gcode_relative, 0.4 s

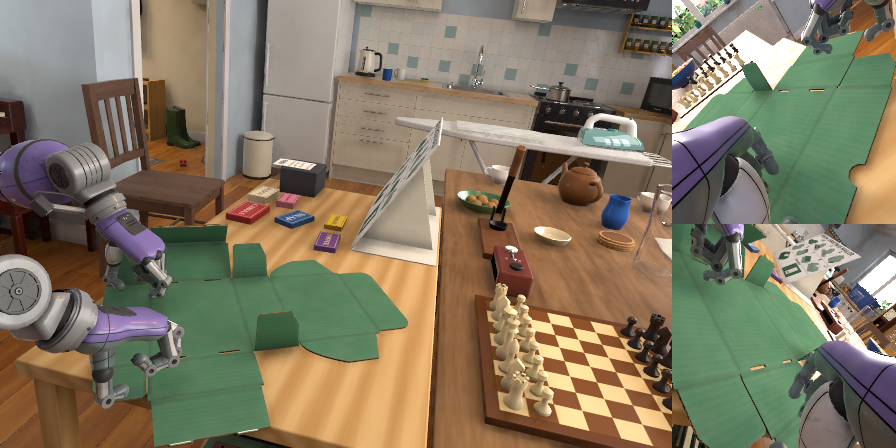R 447 -179 803, 23 -3 -97, 82 54 17, 29, tips 16 17 107, 16 77 107, 6 43 75, -10 40 66. L 425 50 796, 1 0 -100, -83 56 0, 29, tips 16 -17 107, 16 -77 107, 6 -44 74, -10 -40 66. Base. Camera 472 -699 1230, 33 87 -36, 94 -32 11

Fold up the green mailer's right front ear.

T1 G91 G1 X-3.6 Y1.1 Z-10.5 A3.0 B-2.3 C0.9 S28.8
T2 G91 G1 X-1.1 Y0.8 Z-7.9 A0.0 B0.0 C0.0 S29.1
